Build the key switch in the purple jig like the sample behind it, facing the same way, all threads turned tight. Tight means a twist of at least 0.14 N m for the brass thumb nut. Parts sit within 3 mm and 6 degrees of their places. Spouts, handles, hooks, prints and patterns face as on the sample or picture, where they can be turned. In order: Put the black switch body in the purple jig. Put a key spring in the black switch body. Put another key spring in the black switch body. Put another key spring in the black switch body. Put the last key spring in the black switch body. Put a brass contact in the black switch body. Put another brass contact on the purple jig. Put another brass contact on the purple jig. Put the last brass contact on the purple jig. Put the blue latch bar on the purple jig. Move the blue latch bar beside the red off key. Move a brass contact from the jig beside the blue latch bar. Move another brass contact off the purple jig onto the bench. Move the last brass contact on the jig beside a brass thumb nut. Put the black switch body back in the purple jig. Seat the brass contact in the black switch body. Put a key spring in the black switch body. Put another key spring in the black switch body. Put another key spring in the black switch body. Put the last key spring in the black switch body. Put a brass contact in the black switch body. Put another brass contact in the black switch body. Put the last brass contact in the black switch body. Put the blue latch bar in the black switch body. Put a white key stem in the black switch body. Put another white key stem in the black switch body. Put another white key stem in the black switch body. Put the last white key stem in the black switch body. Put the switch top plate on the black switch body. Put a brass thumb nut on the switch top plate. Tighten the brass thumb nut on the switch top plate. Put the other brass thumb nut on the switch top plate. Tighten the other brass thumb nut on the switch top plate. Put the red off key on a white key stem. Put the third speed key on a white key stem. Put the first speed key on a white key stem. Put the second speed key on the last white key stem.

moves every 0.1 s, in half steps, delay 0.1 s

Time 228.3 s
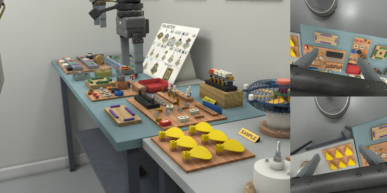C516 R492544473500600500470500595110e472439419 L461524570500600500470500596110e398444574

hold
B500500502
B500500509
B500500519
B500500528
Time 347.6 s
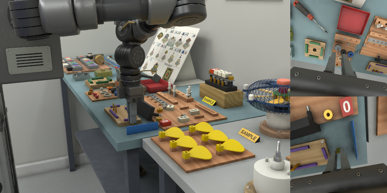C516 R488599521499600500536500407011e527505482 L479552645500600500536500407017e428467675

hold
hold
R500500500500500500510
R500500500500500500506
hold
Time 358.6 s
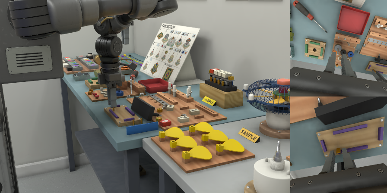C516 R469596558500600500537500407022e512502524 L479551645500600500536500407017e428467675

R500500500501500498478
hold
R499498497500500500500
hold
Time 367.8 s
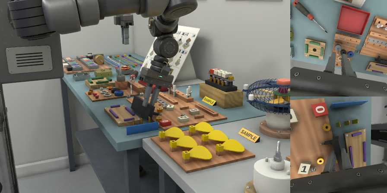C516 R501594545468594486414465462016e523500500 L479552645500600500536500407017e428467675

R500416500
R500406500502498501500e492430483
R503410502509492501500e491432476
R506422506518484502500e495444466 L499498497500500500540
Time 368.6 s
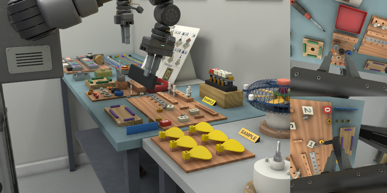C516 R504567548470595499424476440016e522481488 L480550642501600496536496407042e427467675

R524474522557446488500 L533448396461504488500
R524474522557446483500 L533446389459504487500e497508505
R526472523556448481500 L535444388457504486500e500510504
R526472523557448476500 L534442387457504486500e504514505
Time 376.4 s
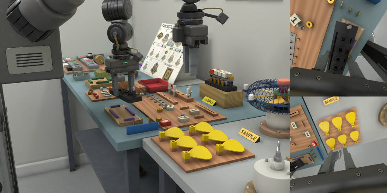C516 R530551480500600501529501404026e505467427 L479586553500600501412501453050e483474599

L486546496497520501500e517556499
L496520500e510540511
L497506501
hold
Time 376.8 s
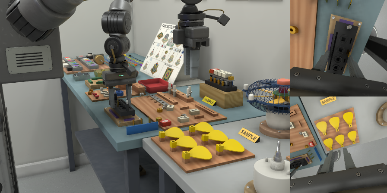C516 R530552478500600500529500404026e504467424 L477595552500600500406500465050e487485597

hold
L500498500
hold
hold
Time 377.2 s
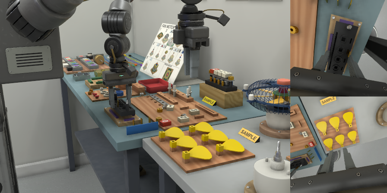C516 R530552478500600500529500404026e504467424 L477595552500600500407500464050e487485598

L500504500
L500508500
L498512499
L499514502e505526503
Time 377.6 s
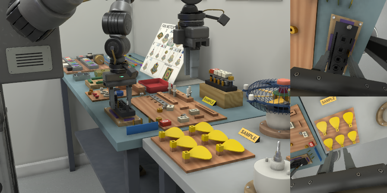C516 R530552478500600500529500404026e504467424 L477596552500600499407500464050e487486598

L499514502e505532510
L502512501e505530510
L500506500e502518504
R500498500 Le501504503
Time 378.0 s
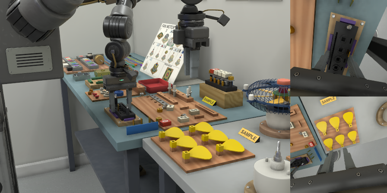C516 R530552478500600500529500404026e504467424 L477599552500600499407500464050e488491599

hold
hold
hold
L500500500500500500510
L500500500500500500505
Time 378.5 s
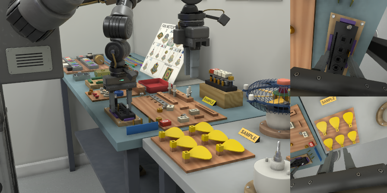C516 R530552478500600500529500404026e504467424 L477599552500600499407500464050e488492599

hold
hold
hold
hold
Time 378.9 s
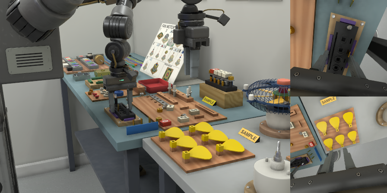C516 R530552478500600500529500404026e504467424 L477599552500600499407500464055e488492599

L497500501
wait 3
L500496500
L500488500
L500466500
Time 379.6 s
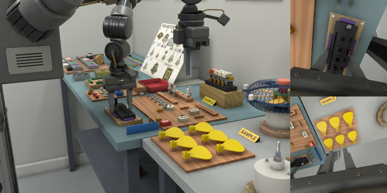C516 R530552478500600500529500404026e504467424 L477599552500600499407500464055e488492599

L500448500500498500500
L501436498501486498500
L498438496503468499460
L496456491502442501460
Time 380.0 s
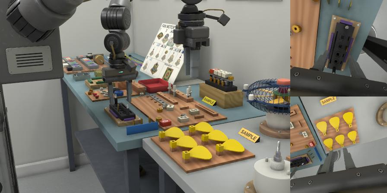C516 R530552478500600500529500404026e504467424 L477590552500600500408500461055e487484601

L497480486500422500460
L498496485500406500460
L496504484500400500470e504508486
L496506484500396500500e506514487
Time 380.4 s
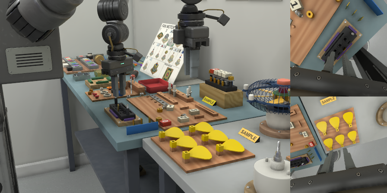C516 R530552478500600500529500404026e504467424 L477584549500600500437501422015e486481600

L496508484498398499500e504514486
L495510485498402499500
L496510488500412500500
L497508489500434500500
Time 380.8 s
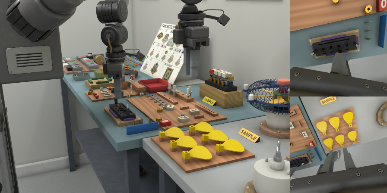C516 R530552478500600500529500404026e504467424 L476586546501600500502500400000e487484597

L497508493500458500500
L498504496500480500500
hold
L500500500
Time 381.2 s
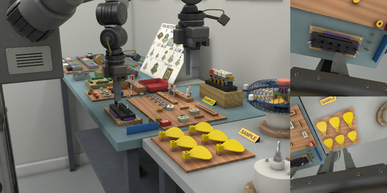C516 R530552478500600500529500404026e504467424 L475587545500600500536500407000e487487596

hold
R500500500
L500502500
L500508500
L500514500
L500518500
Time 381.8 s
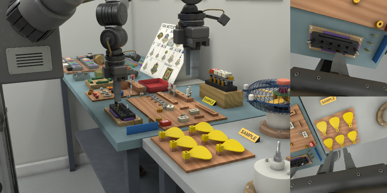C516 R530552478500600500529500404026e504467424 L475588544500600500536500407000e487487595

L500516500
L500512500
L499506502
L498506503
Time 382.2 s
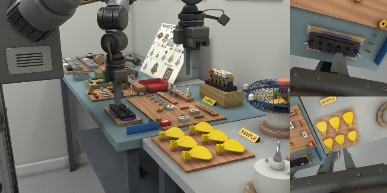C516 R531552478500600500529500404026e504467424 L475591544500600500536500407000e488490595

L497508505
L498510503
L498512503
L499514502
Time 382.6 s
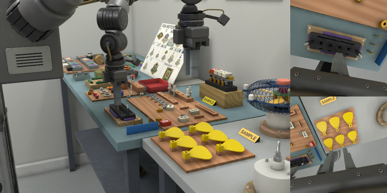C516 R530552478500600500529500404026e504467424 L475592545500600500536500407000e488491595

L499516502
L500516500
hold
hold
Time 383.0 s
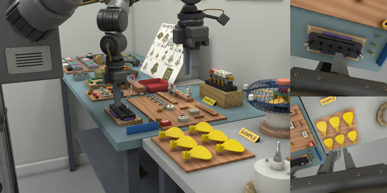C516 R530552478500600500529500404026e504467424 L475592545501600500536500407000e488491595

R504494509500498500500 L500510500
R503488525500494500500 L500502500
R505484557500486500500 L500478500
R507488589500480500500 L502448501
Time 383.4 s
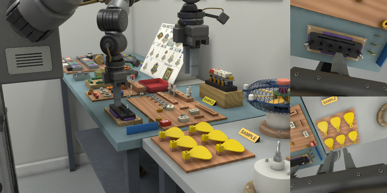C516 R531551480500600501531500405026e504466426 L475592545500600501536500407000e488491595

R506498614500474500500 L501420510e481426519
R504514620500474500500 L499412521
R505544615500474500500 L500420547
R506570602500476500500e544530604 L502432574
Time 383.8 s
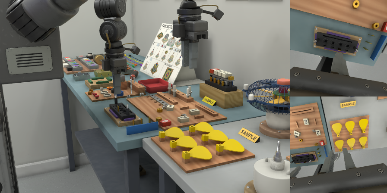C516 R532550500500600500545500411026e511463444 L475579547501600500536500407000e485479599

R507592593500478500500e542544600 L505446599
R506600590501480498500 L506452614
R505604585501480498500 L504456620
R504602578501482498500 L503456619
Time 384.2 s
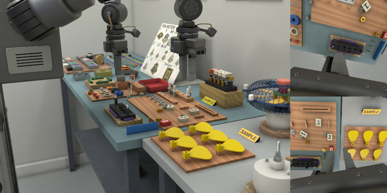C516 R533567519500600500559500419026e520472465 L476567565501600500536500407000e478470619

R503600568501484498500 L504456617
R503592556503486499500 L503458619e418476612
R504570540 L503466619e413484604
R503546523500496500500 L504472620e415496598
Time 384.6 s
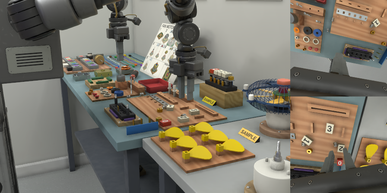C516 R534586534500600500568500427026e525486481 L477558589501600500536500407000e464465644

R501522510 L503482621e417510590
R501508503501498498500 L504486624e414502576
L503490626e412498564
L506490625e417502555
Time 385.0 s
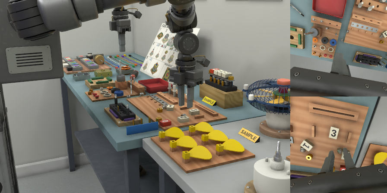C516 R534593537500600500569500428026e525491485 L478554613500600500535500407000e446465663

R499498497 L504490620
L504492613
L503494586
L503496560
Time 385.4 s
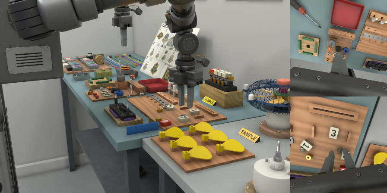C516 R534592537500600500570500428026e525490485 L478552637500600499536499407000e431467673

L504496528
L502498508502500501500
hold
hold
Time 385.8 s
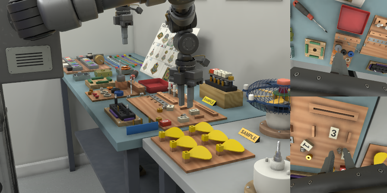C516 R534592537500600500570500428026e525490485 L479551645500600500535500406000e427469676

hold
R499508502
R500518500
R500528500
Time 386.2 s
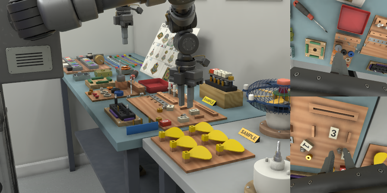C516 R534593537500600500570500428026e525491485 L479552645500600500535500407000e428469676

R501536498
R500536500
R500532500
R498522499
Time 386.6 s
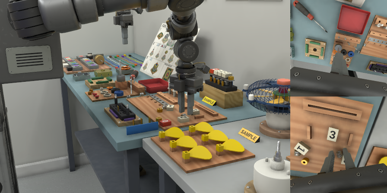C516 R534599537500600500570500428026e526496486 L479552645500600500535500407000e428469676

R500512500
R500504500
hold
R499500497500500500474
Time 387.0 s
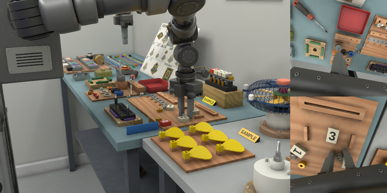C516 R534602537500600500570500428026e526498487 L479552645500600500535500407000e428469676

R501500498
hold
R500500500
hold
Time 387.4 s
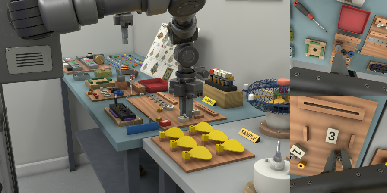C516 R534602537500600500570500428016e526498486 L479552645500600500535500407000e428469676

hold
R500494500
R500484500
R500462500e495464501
R500440500e492450498
R498418499
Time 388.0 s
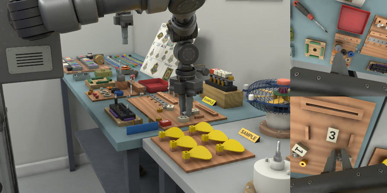C516 R534599537500600500570500428016e526495486 L479552645500600500535500407000e428469676

R497410501500502500500
R495412504502508501500
R491424506505520503500 L499498497500500500527
R483442513512536507500 L504494486495500497500
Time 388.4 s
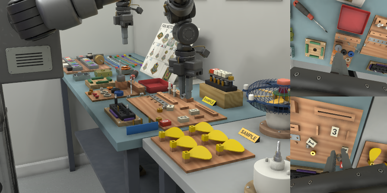C516 R534582537500600501568500427016e524483483 L479552645500600500535500407000e428469676

R477460519519552511500 L513486468489502495500
R472474523521562515500 L522472441478502494500
R471478524522566518500 L531460418470502491500e498494499
R470480526522568521500 L535454404465502488500e497498501
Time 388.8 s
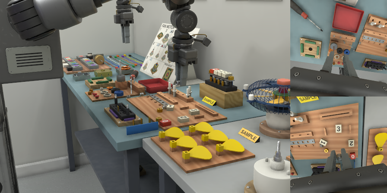C516 R529573541496599512541513410016e524481475 L481549639502600492535492407027e427469676

R468478525521568522500 L535450397462504486500e499504502
R468478525519566526500 L535450397459504487500e502512504
R468476525519566530500 L536446395459504487500
R468478525517566534500e503526457 L537446396459504487500
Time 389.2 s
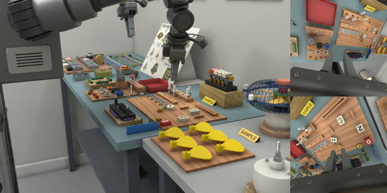C516 R523569546491595530493529405016e525486466 L488539619510594468531466411027e428469676

R471478524518564536500e501526461 L537446396460504485500
R470476526517562538500 L536448398462504486500
R468476525515560540500 L533456403463502487500
R469476523514558542500 L529478414471502490500
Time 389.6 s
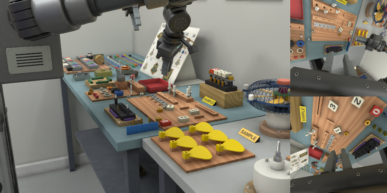C516 R517564551486588546446532423016e525492458 L495529599517581444524442423027e431473676

R469476523514556546500 L524500426479500492500
R472476523513552548500 L520524440
R473478521512548545500 L516540447e545514480
R479482515509536536500 L516548451e546514479
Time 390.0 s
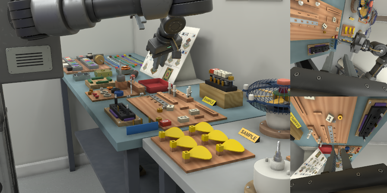C516 R511559556481577560413516453016e525500452 L500528584520571433520430432027e439478674

R484488511506524525500 L515550453e547518477
L514550454e547522477
R498498503501504505500 L513550456e546522474
L513546456
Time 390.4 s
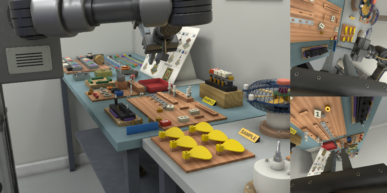C516 R508557558480571568404501471016e525504449 L503537574520571433520430432027e448481669

R500500500500500500500 L512542458
L508534467
L506522478
R500500500 L503510490
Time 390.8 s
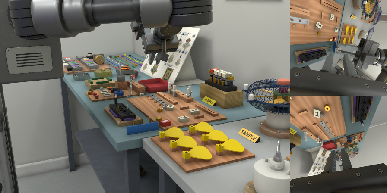C516 R508557558480571568404500471016e525504449 L506546566520571433521430432027e456485664

hold
hold
hold
L502504497
L502508492
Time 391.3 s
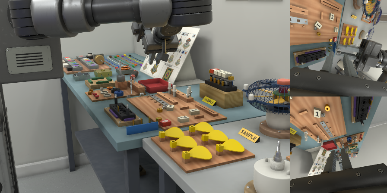C516 R508557558480571568404500471016e525504449 L506547565521571433520429432027e458486663

L503514488
L505516484
L506518483
L506516483
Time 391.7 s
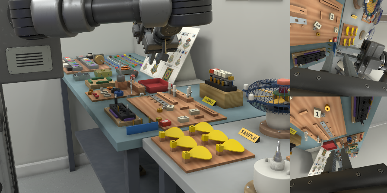C516 R508557558480571568404500471016e525504449 L507550562521571433521429432027e460488662

L503514488
L501510491
L500504496
hold
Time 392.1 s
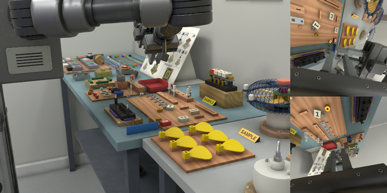C516 R508557558480571568404500471016e525504449 L508553560521571433520429432027e463490660

L500500500
L500500500500500500473
hold
hold
